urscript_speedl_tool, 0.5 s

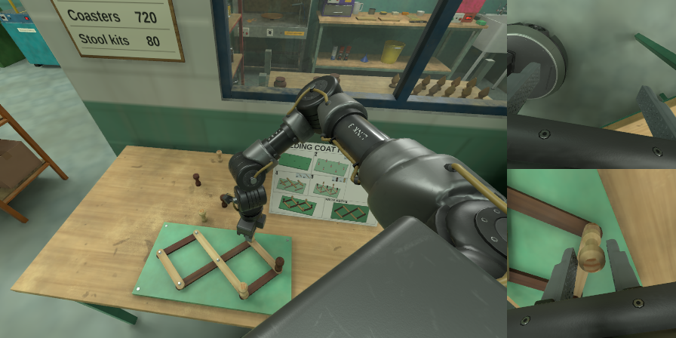R -8 677 350, 0 100 0, 34 0 94, 34. L -530 607 -77, 0 100 0, -63 0 78, 110. Base. Camera 770, 0 72 69, 100 0 0

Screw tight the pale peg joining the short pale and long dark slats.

speedl(in_tool([0.000, 0.000, 0.000, 0.00, 0.01, -2.04]), a=5) # right
rq_move(176) # right
speedl(in_tool([0.000, 0.000, 0.000, 0.00, 0.00, 0.00]), a=5) # left
rq_move(0) # left
set_base([0.000, 0.000, 0.000])
